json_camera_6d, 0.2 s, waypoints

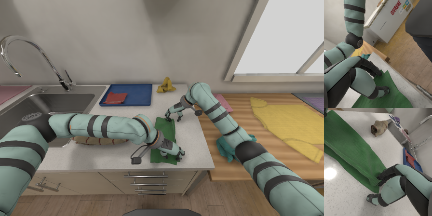R 66 63 577, 5 73 68, -99 -5 13, 32, tips 12 19 105, 17 64 105, 3 64 105. L 40 197 432, 10 69 72, -99 -2 15, 30, tips 13 -19 104, 17 -60 105, 4 -62 105. Base. Head 0 35. Camera 1364, 0 -73 -68
{"right": {"position": [0.066, 0.063, 0.577], "rotation": [-0.124, 0.680, -0.722, -0.991, -0.047, 0.125], "gripper": 0.032, "thumb": [0.012, 0.019, 0.105], "index": [0.017, 0.064, 0.105], "middle": [0.003, 0.064, 0.105]}, "left": {"position": [0.040, 0.197, 0.432], "rotation": [-0.122, 0.723, -0.680, -0.988, -0.020, 0.155], "gripper": 0.030, "thumb": [0.013, -0.019, 0.104], "index": [0.017, -0.060, 0.105], "middle": [0.004, -0.062, 0.105]}, "base": [0.000, 0.000, 0.000], "head": [0.000, 0.611]}

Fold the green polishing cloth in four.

{"right": {"position": [0.068, 0.064, 0.576], "rotation": [-0.123, 0.681, -0.722, -0.991, -0.045, 0.126], "gripper": 0.041, "thumb": [0.012, 0.015, 0.105], "index": [0.017, 0.067, 0.104], "middle": [0.003, 0.071, 0.105]}, "left": {"position": [0.042, 0.196, 0.432], "rotation": [-0.122, 0.723, -0.680, -0.988, -0.020, 0.156], "gripper": 0.047, "thumb": [0.012, -0.009, 0.104], "index": [0.017, -0.073, 0.104], "middle": [0.004, -0.069, 0.105]}, "base": [0.000, 0.000, 0.000], "head": [0.001, 0.611]}
